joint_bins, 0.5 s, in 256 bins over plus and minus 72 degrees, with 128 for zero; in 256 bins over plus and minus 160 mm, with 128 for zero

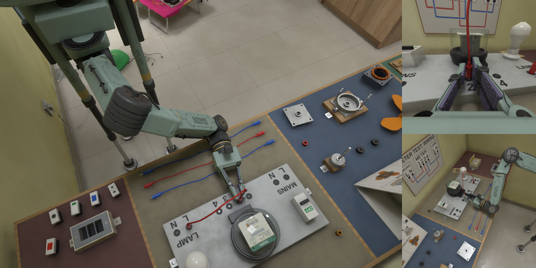R joints -9 111 -135 111 -153 100 139, 768 307 61, 100 -6 -7, -6 -100 3, 13. Torso joints 618. Base. Camera 958 147 836, -49 13 -86, 33 94 -4

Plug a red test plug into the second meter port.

128 126 128 127 128 127 128 0 128 128 128 128
